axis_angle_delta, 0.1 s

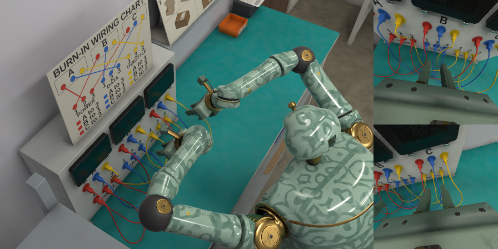R 605 39 256, 65 15 -74, 23 -97 0, 25. L 560 221 231, 65 17 -74, 25 -97 0, 25. Base. Camera -68 706 1369, 45 -43 -78, -69 -72 0

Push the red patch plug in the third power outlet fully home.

right position: 0.0 0.0 0.0
left position: 0.1 0.6 -0.2
base: 0.0 0.0 0.0
